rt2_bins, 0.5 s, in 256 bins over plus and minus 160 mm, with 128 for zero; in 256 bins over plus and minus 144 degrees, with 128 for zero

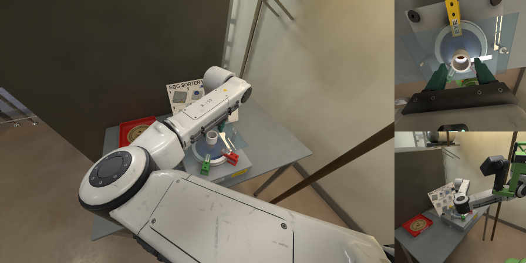R 796 -97 1023, 0 -1 -100, -18 -98 0, 65. Base. Camera 509 154 1445, 57 -35 -75, -52 -85 0

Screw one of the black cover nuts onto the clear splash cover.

0 192 167 136 128 128 149 147 128 128 128
